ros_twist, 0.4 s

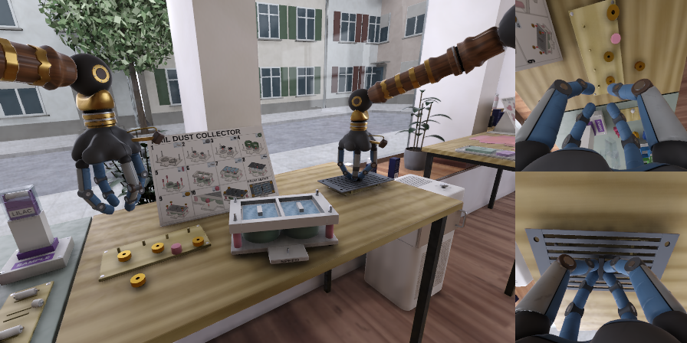R 601 -553 46, 0 0 -100, 76 65 0, 15, tips 0 -19 177, 16 3 177, 2 16 177, -16 -3 178. L 639 241 148, 0 0 -100, -87 -49 0, 40, tips 0 30 179, 30 0 179, 0 -30 179, -30 0 179. Base. Camera 8 219 378, 83 -47 -31, -51 -86 -6

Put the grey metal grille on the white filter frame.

right_twist: {linear: {x: -0.032, y: 0.119, z: 0.114}, angular: {x: 0.00, y: 0.00, z: -0.07}}
right_gripper: {position: 0.000}
right_thumb: {thumb_x: 0.000, thumb_y: 0.000, thumb_z: 0.000}
right_index: {index_x: 0.000, index_y: -0.003, index_z: 0.000}
right_middle: {middle_x: -0.003, middle_y: 0.001, middle_z: 0.001}
right_ring: {ring_x: 0.001, ring_y: 0.004, ring_z: 0.001}
left_twist: {linear: {x: -0.001, y: 0.000, z: 0.001}, angular: {x: 0.00, y: 0.00, z: 0.00}}
left_gripper: {position: 0.040}
left_thumb: {thumb_x: 0.000, thumb_y: 0.000, thumb_z: 0.000}
left_index: {index_x: 0.000, index_y: 0.000, index_z: 0.000}
left_middle: {middle_x: 0.000, middle_y: 0.000, middle_z: 0.000}
left_ring: {ring_x: 0.000, ring_y: 0.000, ring_z: 0.000}
cmd_vel: {linear: {x: 0.000, y: 0.000}, angular: {z: 0.000}}
